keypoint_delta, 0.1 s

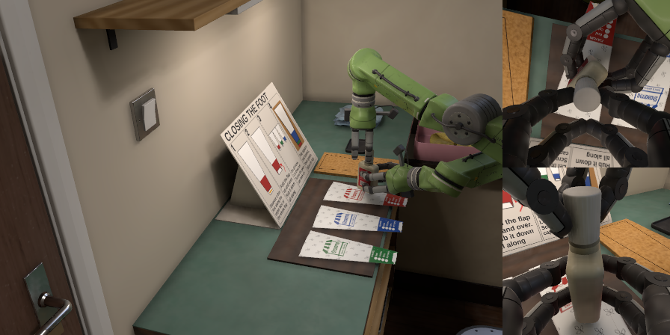R 288 720 1274, -61 34 72, 77 0 64, 22, tips 18 -19 145, 18 19 146, -18 19 146, -18 -19 146. L 264 650 1280, 0 100 0, -18 0 -98, 17, tips 19 16 145, 18 -17 145, -18 -4 146, -18 5 146. Base. Camera 1572, -3 46 89, 100 6 0

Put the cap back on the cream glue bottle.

R500500500511500510488499492t500520491i501469485m501469485r501531485 L503500507495500518506499482t500480491i502528486m500530481r500470480 B500500500
